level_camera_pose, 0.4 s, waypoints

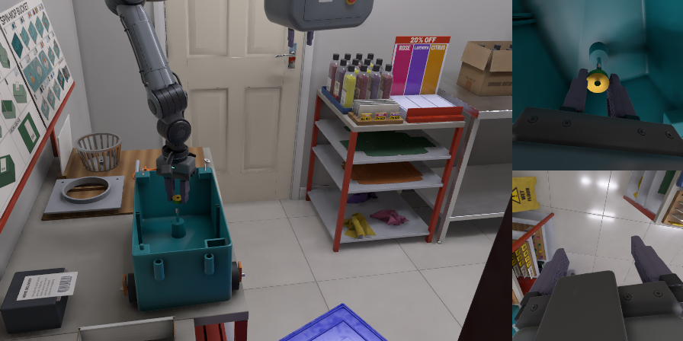R 218 452 2055, 0 100 0, 86 0 51, 94. L -192 666 1053, 0 100 1, -96 0 27, 30. Base. Camera 795, 2 48 88, 100 -4 0
R554613764500600500586500551094 L452666513500600501404500527030 B500500500

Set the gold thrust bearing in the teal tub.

L451669512500600500405500530019
